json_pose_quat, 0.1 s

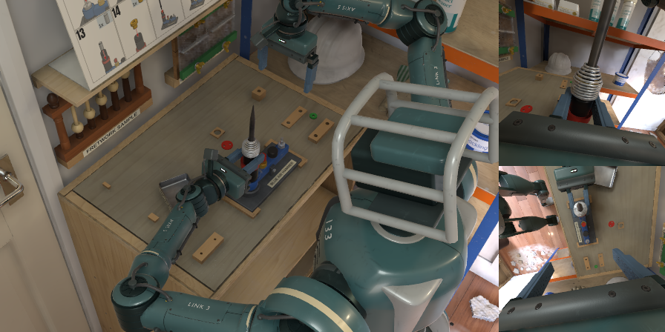R 419 -238 1226, -1 0 -100, 100 0 -1, 110. L 435 -153 1028, -5 -100 -8, -100 5 0, 35. Base. Camera -99 639 2101, 37 -54 -76, -80 -60 4
{"right": {"position": [0.419, -0.238, 1.226], "rotation": [0.002, -0.706, -0.708, 0.003], "gripper": 0.110}, "left": {"position": [0.435, -0.153, 1.028], "rotation": [0.490, 0.506, -0.533, 0.469], "gripper": 0.035}, "base": [0.000, 0.000, 0.000]}

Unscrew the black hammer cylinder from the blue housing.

{"right": {"position": [0.420, -0.239, 1.226]}, "left": {"position": [0.437, -0.154, 1.028], "rotation": [0.405, 0.594, -0.437, 0.541], "gripper": 0.026}}
